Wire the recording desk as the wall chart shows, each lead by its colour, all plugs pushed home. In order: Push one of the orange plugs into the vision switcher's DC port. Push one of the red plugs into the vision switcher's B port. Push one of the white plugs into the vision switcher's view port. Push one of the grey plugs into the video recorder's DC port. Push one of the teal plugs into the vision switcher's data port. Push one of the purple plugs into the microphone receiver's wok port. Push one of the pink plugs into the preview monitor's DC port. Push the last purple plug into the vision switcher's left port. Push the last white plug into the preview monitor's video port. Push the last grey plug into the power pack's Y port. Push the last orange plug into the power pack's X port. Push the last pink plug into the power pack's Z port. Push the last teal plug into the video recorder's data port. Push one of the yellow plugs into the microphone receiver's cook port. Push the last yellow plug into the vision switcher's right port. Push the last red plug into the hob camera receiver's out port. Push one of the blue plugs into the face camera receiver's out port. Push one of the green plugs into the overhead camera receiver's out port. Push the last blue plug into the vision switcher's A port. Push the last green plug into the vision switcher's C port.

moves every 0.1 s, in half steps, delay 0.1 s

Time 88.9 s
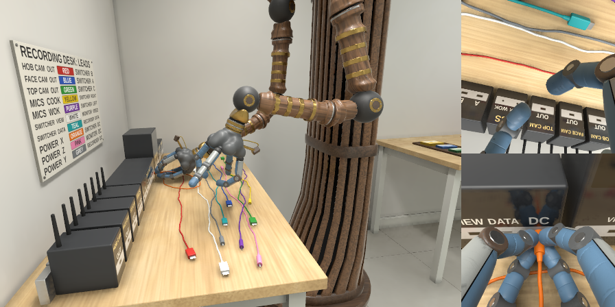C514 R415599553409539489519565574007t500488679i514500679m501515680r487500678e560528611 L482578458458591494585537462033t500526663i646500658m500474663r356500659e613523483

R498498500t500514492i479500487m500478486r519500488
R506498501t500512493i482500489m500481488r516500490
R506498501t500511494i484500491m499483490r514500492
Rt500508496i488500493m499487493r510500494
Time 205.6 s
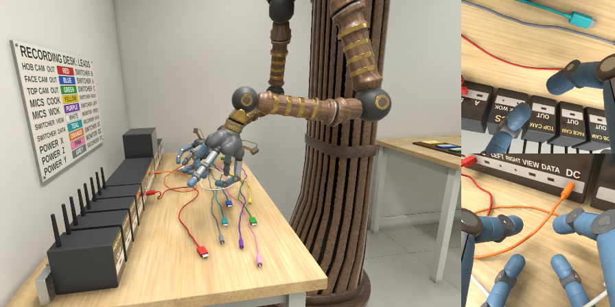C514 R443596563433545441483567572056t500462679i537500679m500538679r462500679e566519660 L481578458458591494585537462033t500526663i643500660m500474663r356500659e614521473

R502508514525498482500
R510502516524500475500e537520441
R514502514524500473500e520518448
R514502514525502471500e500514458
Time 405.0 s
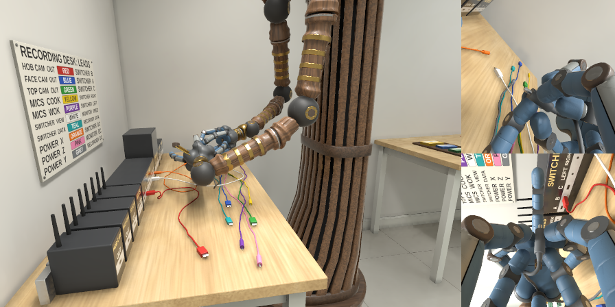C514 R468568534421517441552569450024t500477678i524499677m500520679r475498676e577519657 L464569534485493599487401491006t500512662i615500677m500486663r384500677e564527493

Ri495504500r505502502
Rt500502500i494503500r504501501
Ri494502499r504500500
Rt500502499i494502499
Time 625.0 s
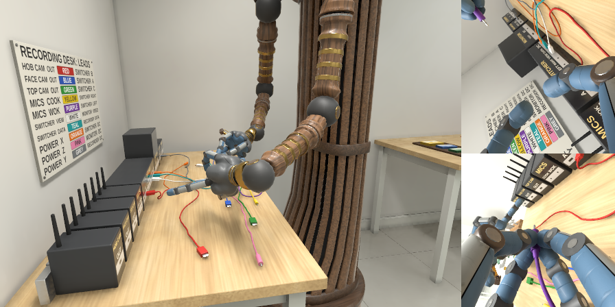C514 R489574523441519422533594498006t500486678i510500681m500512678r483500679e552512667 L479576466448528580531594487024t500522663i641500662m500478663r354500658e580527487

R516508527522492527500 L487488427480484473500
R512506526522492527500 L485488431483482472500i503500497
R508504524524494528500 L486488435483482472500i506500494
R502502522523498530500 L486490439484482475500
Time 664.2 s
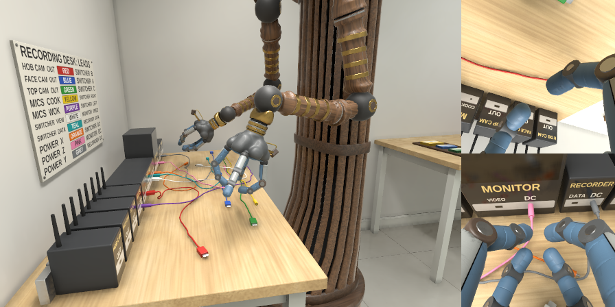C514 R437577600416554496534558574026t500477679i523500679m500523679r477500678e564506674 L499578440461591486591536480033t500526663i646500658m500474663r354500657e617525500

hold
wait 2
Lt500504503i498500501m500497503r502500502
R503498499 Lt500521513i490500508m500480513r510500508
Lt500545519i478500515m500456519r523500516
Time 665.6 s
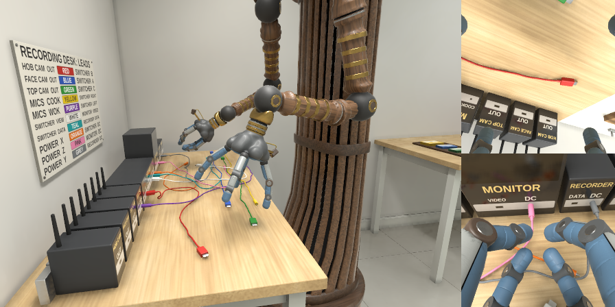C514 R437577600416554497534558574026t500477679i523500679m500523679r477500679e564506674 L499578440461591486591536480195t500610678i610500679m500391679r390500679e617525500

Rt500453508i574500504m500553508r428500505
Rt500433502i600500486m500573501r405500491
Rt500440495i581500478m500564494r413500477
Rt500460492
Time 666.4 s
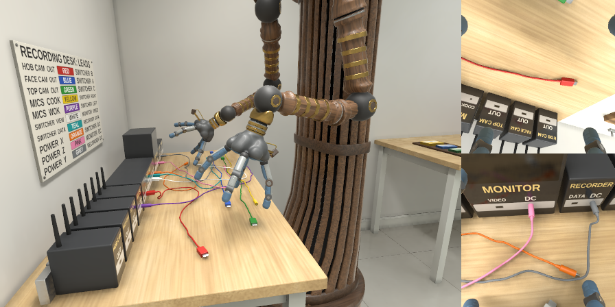C514 R437577600416554497534558574196t500389679i639500663m500609680r359500661e564506674 L499578440461591486591536480195t500610678i610500679m500391679r390500679e617525500

R495494492490508498500t500515500m500491499 L493498512490506498500t500489500i490500500m500509500r511500500
R491492484484516496500t500512500m500489500 L487500523484512496500t500488500i488500500m500511500r512500500
R488490476479520494500t500507500m500489500 L481498534478518496500t500490500i489500500m500511500r512500500
R489490472475524493500t500505500m500488500 L477496538473522498500t500494500i489500500m500510500r512500500
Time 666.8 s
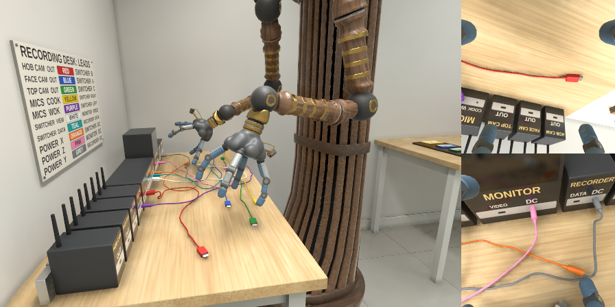C514 R435576598417555499541563566176t500404679i646500657m500599679r354500657e564508671 L497578444461590481590532471176t500598679i598500679m500402679r402500679e618525500

R491490471473526492500t500504500m500489500 L476492542470524500500t500496500i489500500m500510500r512500500
R493490472473524492500t500505500m500489500 L477488545470524500500t500495500i489500500m500510500r512500500
R497492473473524492500t500506500m500488500 L476486547472522500500t500493500i489500500m500510500r512500500
R502494473474524490500t500507500m500488500 L478488547473522503500t500492500i489500500m500511500r512500500
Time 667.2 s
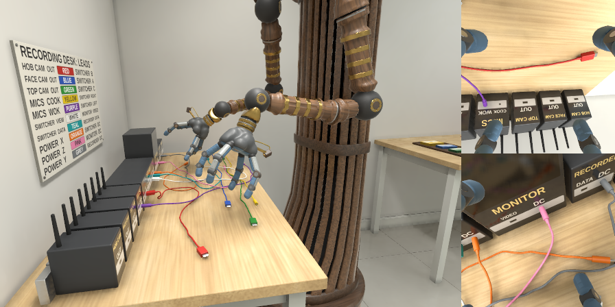C514 R433574592420560502555572543155t500410679i646500657m500585679r354500657e564514662 L491575453458585468583523449157t500590679i585500679m500414679r417500679e621524498

R503494474474524490500t500508500m500488500 L480488548473524505500t500492500i489500500m500511500r512500500
R505496474474524490500t500508500m500488500 L482486549473524505500t500491500i489500500m500511500r512500500
R509496476474526490500t500508500m500488500 L482484549475524505500t500491500i488500500m500511500r512500500
R511496476476526491500t500508500m500488500 L485484552475524505500t500491500i488500500m500511500r512500500
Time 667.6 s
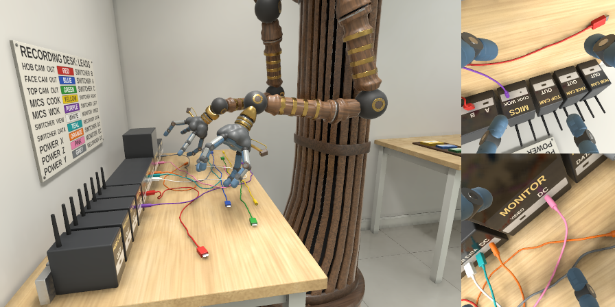C514 R434574587425567503566573516130t500420679i646500657m500570679r354500657e565518653 L485572463449576460572512431133t500579679i571500679m500427679r431500679e625523497

R512496479475524493500t500508500m500488500 L487486553474524507500t500491500i488500500m500512500r512500500
R511498481475524493500t500508500m500488500 L489486552473524509500t500490500i488500500m500512500r512500500
R513498483476526491500t500511500m500488500 L492486550474526507500t500488500i488500500m500512500r512500500
R514496486476526491500t500512500m500487499 L494488551476526508500t500488500i487500500m500513500r512500500
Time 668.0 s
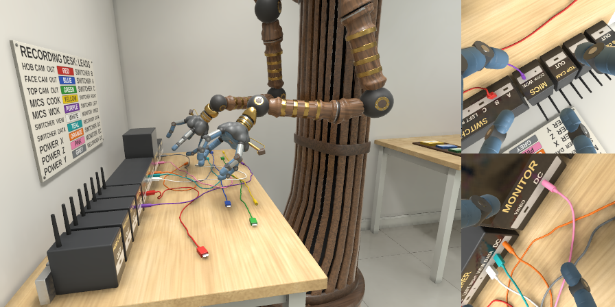C514 R436574582431572504571569485102t500433679i646500657m500554679r354500657e566521645 L482568476437564456555498417103t500565679i555500679m500443679r448500679e630521494

R516496487475526493500t500512499m500487494 L495490547475524510500t500488500i487500500m500513500r512500500
R515498488475528493500t500513500m500488490 L498492546474524512500t500488500i487500500m500513500r512500500
R514498490475528493500t500512500m500489487 L499492544474524512500t500488500i487500500m500513500r513500500
R513498494477528494500t500512497m500489490 L500492545475524510500t500488500i487500500m500514500r513500500
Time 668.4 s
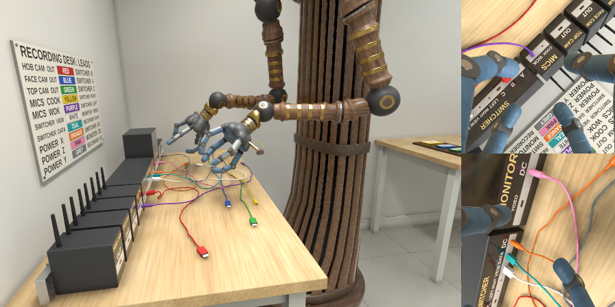C514 R439574579435576503569561461073t500447679i646500657m500539671r354500657e567522641 L480566485426552458542486410076t500551679i542500679m500456680r460500679e633520492

R514498497479528492500t500513490m500489494 L502492541476526512500t500488500i487500499m500514499r513500499
R515498499479528492500t500511488m500489497 L502492539476526512500t500488500i493500499m500513499r506500499
R515498501479528494500t500512488m500493499 L501494537476526512500t500488500i494500500m500507500r505500500
R514500503479530494500t500511493m500494500 L501492537478526513500t500488500i496500500m500505500r503500500
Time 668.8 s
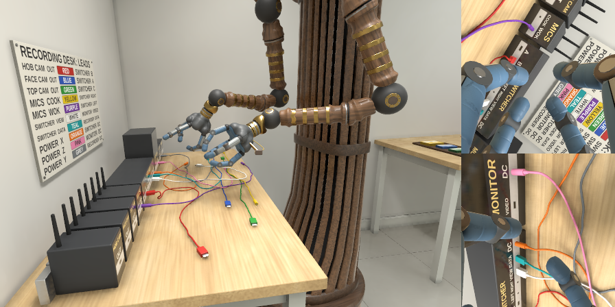C514 R442574579440580504561549437044t500463668i646500657m500526663r354500657e568523638 L479564494415538464526471408044t500536679i529500679m500472679r472500679e637518489

R516500504479530494500m500496500 L503494537478526513500t500499499i496500499m500504499r504500499
R516500508479530494500t500505499 L505492538478526513500t500496497i490500496m500509496r509500496
R515502510481530493500t500504500 L506494536481528512500t500496500i499500500m500500499r501500500
R517504513481530493500t500504500 L508494537481530512500t500496500i498500499m500503499r502500499
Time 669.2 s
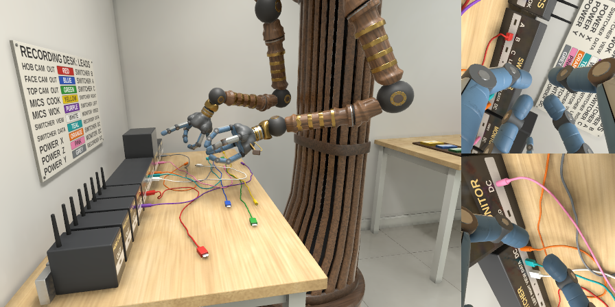C514 R445574580444583504545534418029t500473663i646500657m500522663r354500657e570523636 L479562503406525477511458410030t500529677i522500677m500479677r479500677e639516485

R519504513481532493500t500505500 L509498540479530509500t500495498i495500497m500506497r505500497
R520506516481532493500t500502498i498500502m500497498r501500502 L511502540480530508500t500500501i502500501m500497501r497500501
R519508518483532494500t500502500i500499500m500501500r500501500 L515504540480530508500t500500501i501500501m500498501r499500501
R521508523483532494500m500501500 L518508539481530506500t500498499i497500499m500502499r503500499
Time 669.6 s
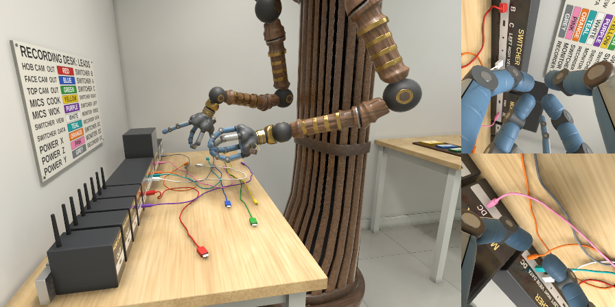C514 R450576584450587505522518404023t500478662i646500658m500520662r354500658e574523633 L482562513401516498492443418027t500525678i522500677m500478677r478500677e640514475

R523508524483532494500 L520512539480530503500t500500501i503500502m500497502r497500502
R528510523484532492500i502500498r499500500 L521514536482528502500r496500502
R529514526486532493500 L518512526487522501500i505500502
R530514528486534493500 L512510515491514501500
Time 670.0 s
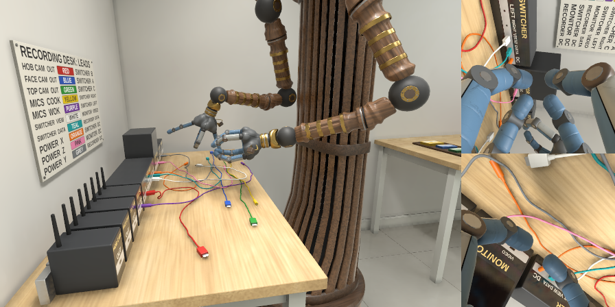C514 R454578588455589505501506400024t500478663i644499659m500522663r354501657e577522633 L485565520402515514479433428029t500525679i524500679m500477679r477500678e639513467

R534514530486534491500 L505506508496508500500m500499500
R536516530486532491500
R537518533486532491500 L502498501
R543518533489534490500
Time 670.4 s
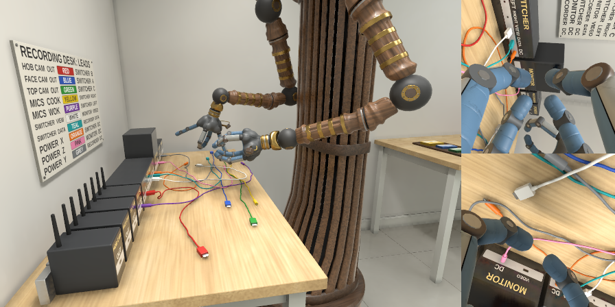C514 R462582595462592506476496403024t500478663i644500659m500522663r354500657e583520632 L486566522403516518476431432030t500525679i525500679m500476679r475500679e637512463

R547518534489534490500
R548518533489534490500
R551520534490534488500
R554522533490534488500
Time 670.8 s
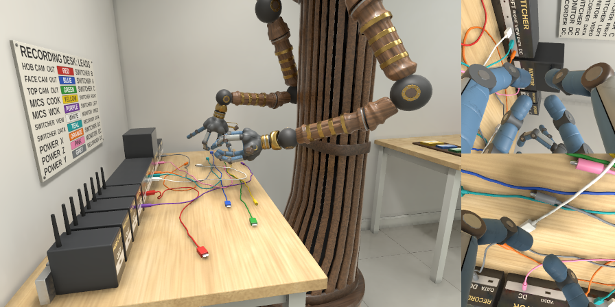C514 R472586602471596506451491413024t500478663i644500659m500522663r354500658e590518631 L486566522403516518476431432030t500525679i525500679m500475679r475500679e637512463

R558522532492534488500
R561520531492534486500
R565518531490534486500
R568518529492532486500
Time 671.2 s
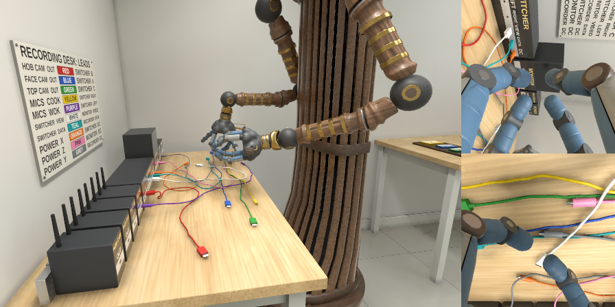C514 R485591609482598506429491430024t500478663i644500659m500522663r354500658e598515628 L486566522403516518476431432030t500525679i525500679m500475679r475500679e637512463

R569518528492532486500
R570516524492534486500
R573514523493534485500
R568512519495530485500e533480493
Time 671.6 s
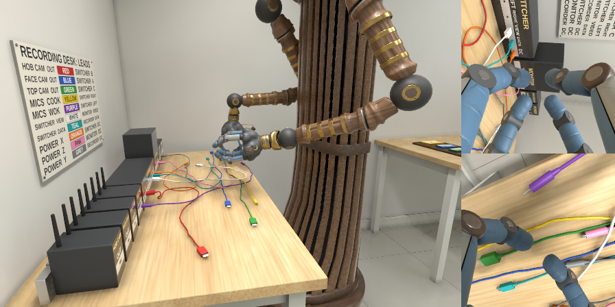C514 R501595614493600502413495451024t500478663i644500659m500522663r354500658e607510625 L486566522403516518476431432030t500525679i525500679m500475679r475500679e637512463

R550510514495524490500e523484500
R533506510496516492500
R515502506
hold
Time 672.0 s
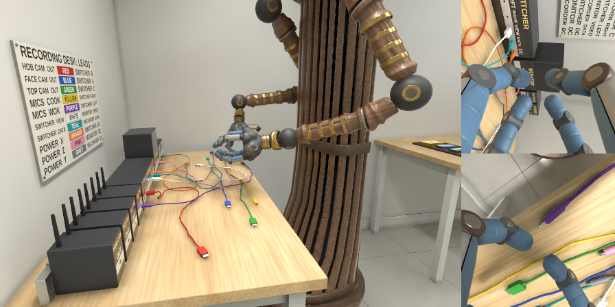C514 R511596617500600500406500466024t500478663i644500659m500522663r354500658e613507623 L486566522403516518476431432030t500525679i525500679m500475679r475500679e637512463

hold
hold
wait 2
R497502501 L499500502
hold
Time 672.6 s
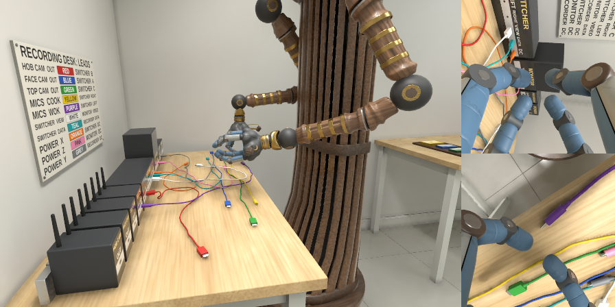C514 R512596617501600500406501466024t500478663i644500659m500522663r354500658e613507623 L486566522403516518476431432030t500525679i525500679m500475679r475500679e637512463

hold
hold
R503512491
R506528483
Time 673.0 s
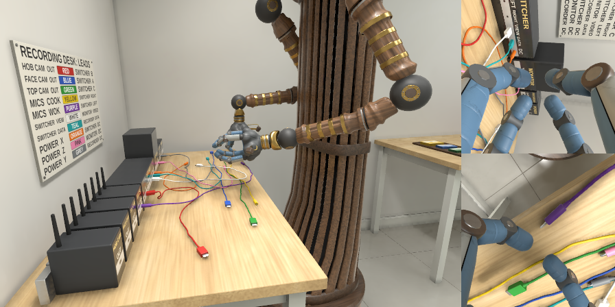C514 R511597617501600500406501466024t500478663i644500659m500522663r354500658e613507623 L486566522403516518476431432030t500525679i525500679m500475679r475500679e637512463

R508540477501498503500
R508542477
R506538485
R501530496
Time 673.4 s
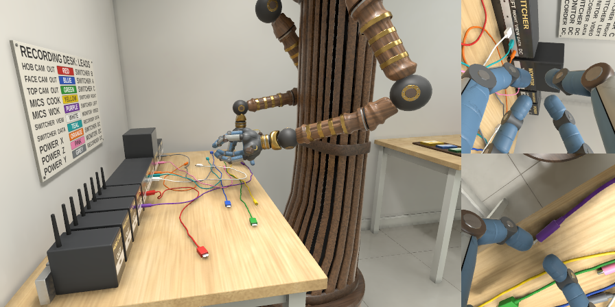C514 R513604613500600501406500465024t500478663i644500659m500522663r354500658e613507623 L486566522403516518476431432030t500525679i525500679m500475679r475500679e637512463

R500522500
R499518502
R500510500
hold
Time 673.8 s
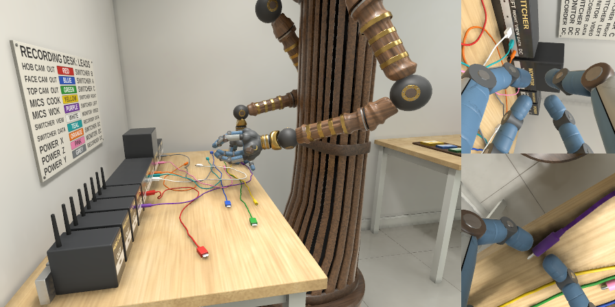C514 R513610612500600500406500465024t500479663i644500659m500522663r354500658e611508622 L486566522403516518476431432030t500525679i525500679m500475679r475500679e637512463

Rt500502501i502500498m500498501
Rt500504501m500496501
Rt500504501
Rt500505500m500495500
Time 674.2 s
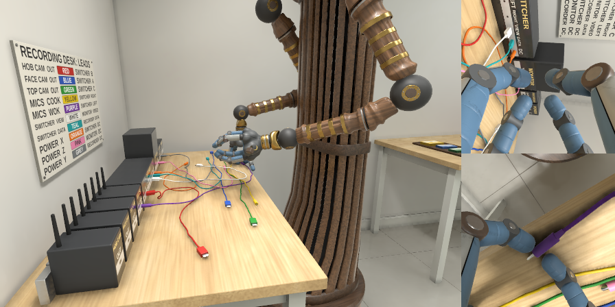C514 R513610612500600500406500465017t500482663i643500660m500519663r354500658e611508622 L486566522403516518476431432030t500525679i525500679m500475679r475500679e637512463

Rt500505500m500495500
Rt500505500m500495500
Rt500502501m500496501
Rt500500499i502500498m500498498r501500501
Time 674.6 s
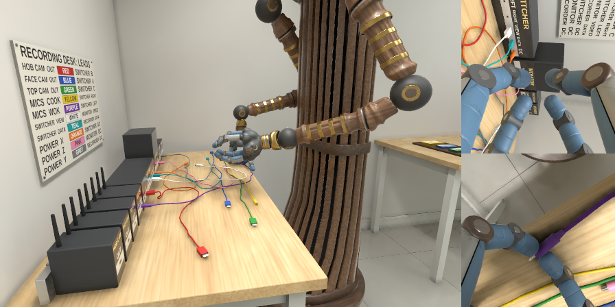C514 R513610612499600500406500465008t500487663i643500660m500515663r354500658e611508622 L486566522403516518476431432030t500525679i525500679m500475679r475500679e637512463

Rt500502497i499500501m500496496r505500504
Ri494500505m500495496r507500506
Rt500503498i491500507r508500506
Ri491500507r508500506
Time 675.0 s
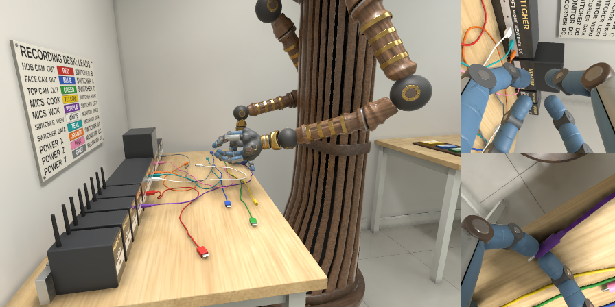C514 R513610612500600500406500465007t500487661i638500664m500514662r360500663e611508622 L486566522403516518476431432030t500525679i525500679m500475679r475500679e637512463

Ri492500505r508500506
Ri493501505r508500506
hold
Ri492501505r508500506
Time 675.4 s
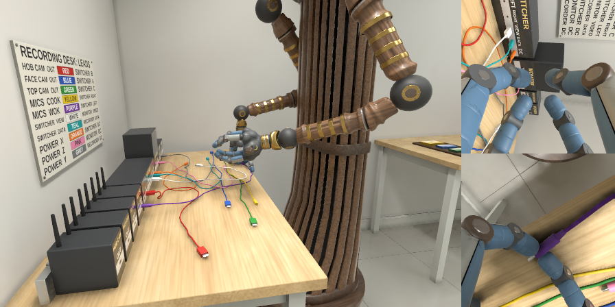C514 R513610612499600501407500464007t500487662i632499669m500514662r363500665e612508623 L486566522403516518476431432030t500525679i525500679m500475679r475500679e637512463

R500502500498500499500i496501503
R500496500
R498488499i497502502r508500506
R498484499i500501500r508500505
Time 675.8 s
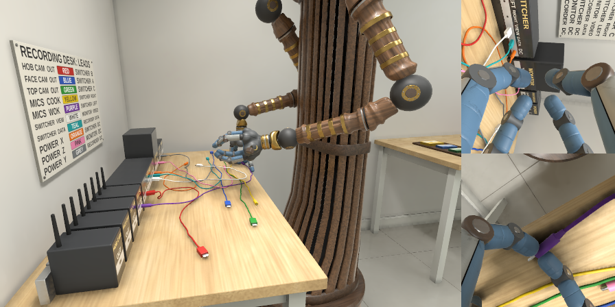C514 R513609612499600501407500464007t500487662i629499671m500514662r366500668e612508623 L486566522403516518476431432030t500525679i525500679m500475679r475500679e637512463

R499480502
R499474502
R500470500r504500502
R500466500r505500503
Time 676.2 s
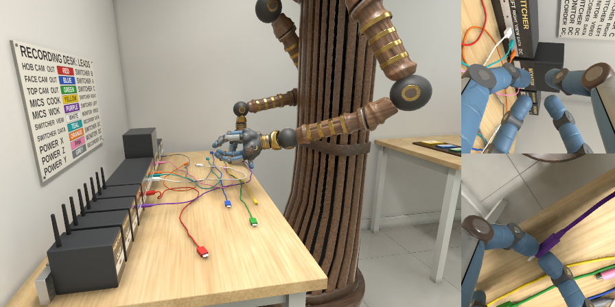C514 R513604612499600500407500464007t500487662i627499672m500514662r373500672e613507623 L486566522403516518476431432030t500525679i525500679m500475679r475500679e637512463

R502468501
R500482500r504500502
hold
hold
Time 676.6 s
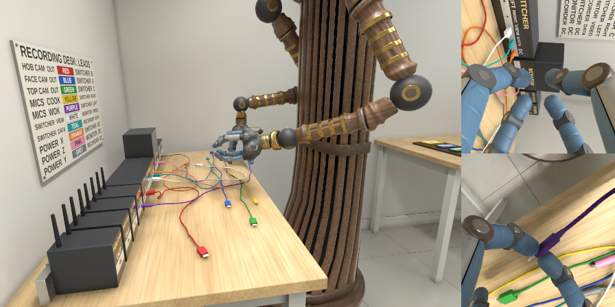C514 R513599612500600500407500464007t500487662i628499672m500514662r379500675e614506623 L486566522403516518476431432030t500525679i525500679m500475679r475500679e637512463

Rr502500501
R498498499t500504498m500494496
R495490490496494505500t500505496m500492494
R490482475493486512500
R483476464489480517500t500506496m500491494
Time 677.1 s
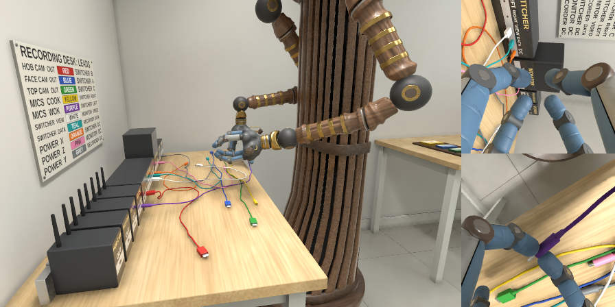C514 R512598611498600499407498463007t500488662i628499672m500514662r381500676e614506624 L486566522403516518476431432030t500525679i525500679m500475679r475500679e637512463

R480472456488478521500t500505497
R479470454485476522500
R477470453483476522500
R477472453482476521500
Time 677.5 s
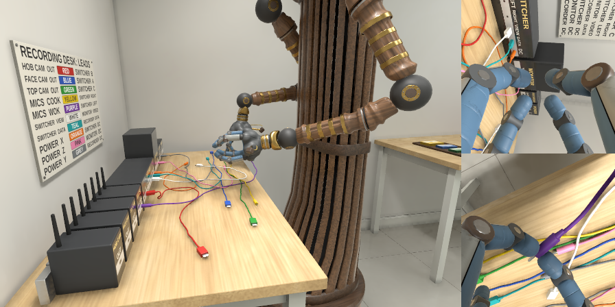C514 R508592601485598489416481449006t500488662i628499672m500513662r381500676e618502629 L486566522403516518476431432030t500525679i525500679m500475679r475500679e637512463

R476474455480476520500
R476474455480476520500
R477476453480476518500
R477476453479476518500
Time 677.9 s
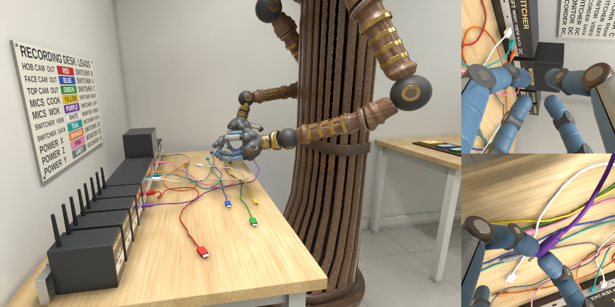C514 R502586591474593473431462439006t500488662i628499672m500513662r381500676e618500636 L486566522403516518476431432030t500525679i525500679m500475679r475500679e637512463

R474478454477476517500
R474480454477478517500
R475480452475478514500e467508537
R474480454474476512500e461512537
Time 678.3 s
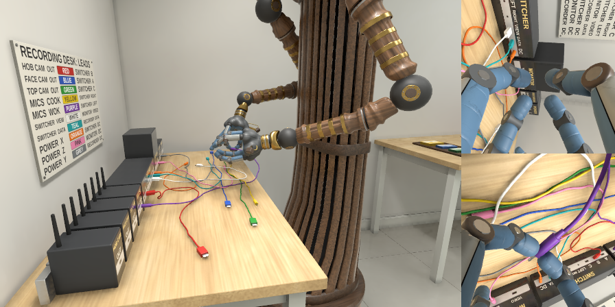C514 R496581578470582451450443435006t500488662i628499672m500513662r381500676e612501647 L486566522403516518476431432030t500525679i525500679m500475679r475500679e637512463

R472482454474476512500
R473484452474476512500
R473486452474476512500
R472486454473476509500
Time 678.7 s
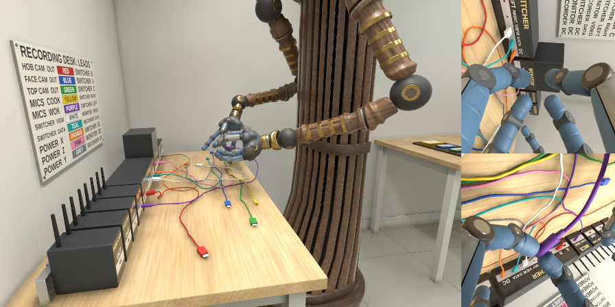C514 R491577568473570434465429439006t500488662i628499672m500513662r381500676e604503653 L486566522403516518476431432030t500525679i525500679m500475679r475500679e637512463

R472486454472478507500
R473488452473478505500
R474490450473476505500
R474490450473476503500
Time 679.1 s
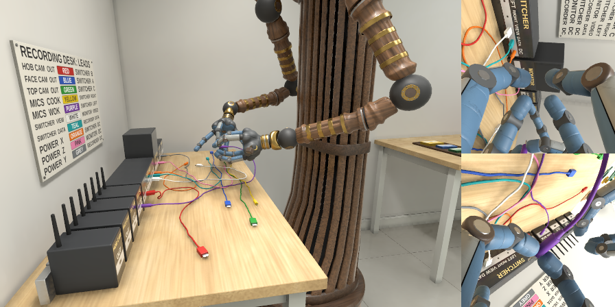C514 R485573555485552416481415451006t500488662i628499672m500513662r381500676e586512654 L486566522403516518476431432030t500525679i525500679m500475679r475500679e637512463

R472492449473478503500
R472492449472478500500
R471492451473478498500
R472494449473476498500
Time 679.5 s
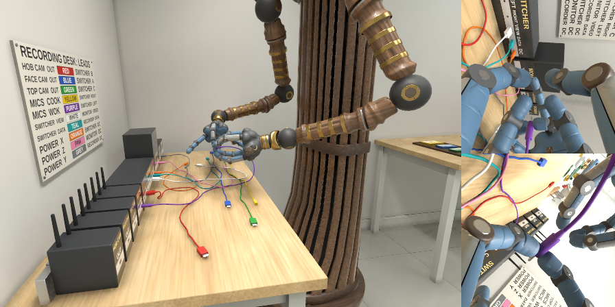C514 R480571545498535406488407465006t500488662i628499672m500513662r381500676e575518647 L486566522403516518476431432030t500525679i525500679m500475679r475500679e637512463

R473496447474476497500
R473498447474478495500
R472498449474478495500
R475498448477478494500t500506496m500492495
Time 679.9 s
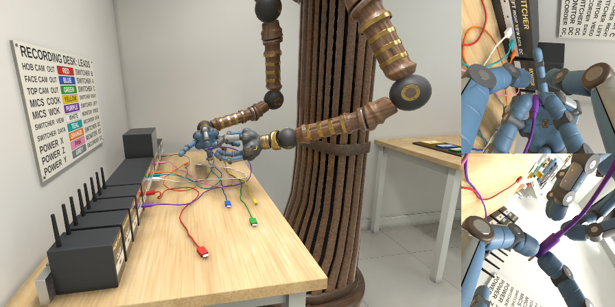C514 R474569534515514402490402484006t500488662i628499672m500513662r381500676e558526631 L486566522403516518476431432030t500525679i525500679m500475679r475500679e637512463

R476498449477478492500
R481500459481482493500
R487500472489488496500
R494500487495492496500
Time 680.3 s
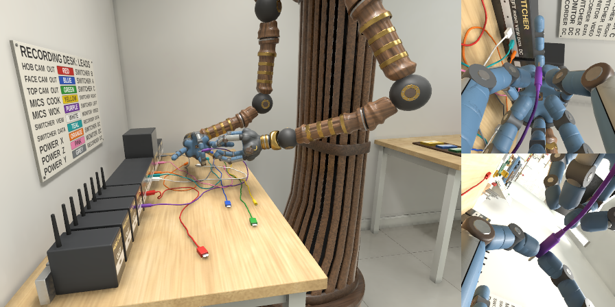C514 R469569523530495405486401500006t500488662i628499672m500513662r381500676e540528609 L486566522403516518476431432030t500525679i525500679m500475679r475500679e637512463

hold
R502498501502500501500
hold
hold
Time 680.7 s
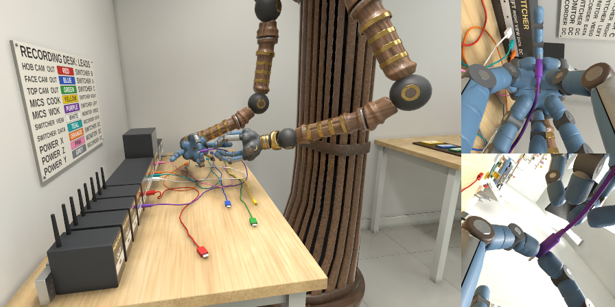C514 R468569522533493406484401502006t500488662i628499672m500513662r381500676e536527605 L486566522403516518476431432030t500525679i525500679m500475679r475500679e637512463

hold
B500502494
B500507480
B501513464
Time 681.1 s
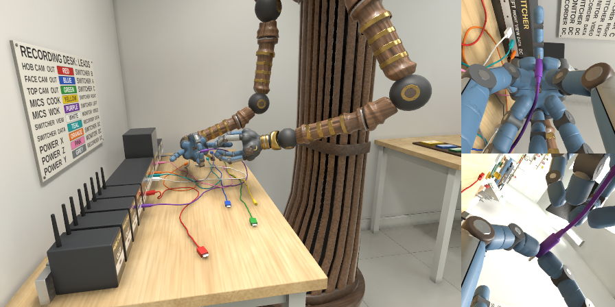C514 R468569522533493406485401502006t500488662i628499672m500513662r381500676e537527605 L486566523403516519476431432030t500525679i525500679m500475679r475500679e636512462

B501518450
B501522440
B502524434
B502525432
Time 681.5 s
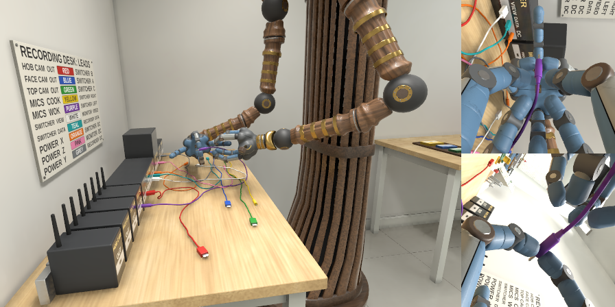C514 R466569533519493402485401504006t500488662i628499672m500513662r381500676e546527605 L484566531407516532466431436030t500525679i525500679m500475679r475500679e624512449

B502524435
B502521441
B502516452
B501511466
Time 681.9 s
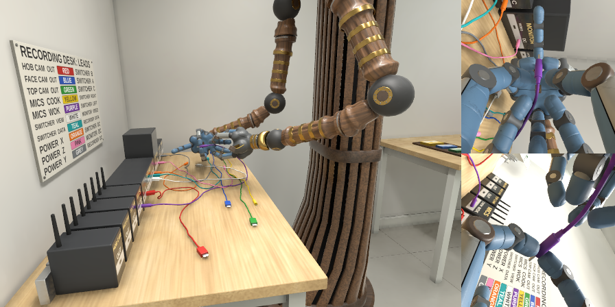C514 R465569548498493400486401507006t500488662i628499672m500513662r381500676e560527602 L482566542416516552453431444030t500525679i525500679m500475679r475500679e600512432

B500506482
hold
hold
hold
